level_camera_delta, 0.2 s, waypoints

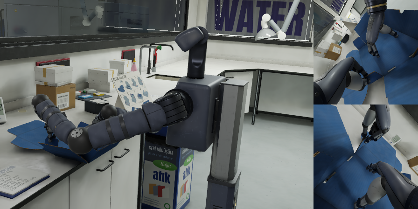R -301 608 1548, -3 100 0, -96 -3 28, 96, tips 15 -12 123, 21 105 124, 4 107 125, -12 107 121, -28 104 102. L -440 548 1503, -20 98 8, -34 0 -94, 0, tips 15 -39 124, 17 -50 125, 6 -44 67, -10 -40 59, -21 -40 54. Base. Camera 622, 1 23 97, 100 -6 0

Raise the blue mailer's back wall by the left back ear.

R501515502499499496493t502505502m500499501r500499500l500500499 L530500490500500499501t506467483i507532482m500500497r500500499l500499498 B499500500
